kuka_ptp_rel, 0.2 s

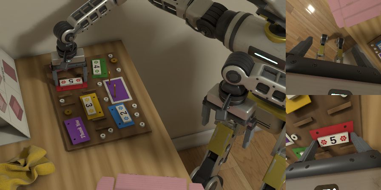R joints -19 99 -6 77 -75 68 -67, 336 -607 28, -1 0 -100, 79 -62 0, 92. L joints 112 22 -85 95 -68 101 -105, 401 49 268, 0 0 -100, 0 -100 0, 110. Torso joints 352. Base. Camera 1176 400 1159, -57 -46 -68, -63 77 1

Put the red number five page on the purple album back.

R: PTP_REL {A1 -0.90, A2 0.02, A3 0.89, A4 -0.02, A5 -0.04, A6 -0.01, A7 0.12}
R: GRIP(75.0)
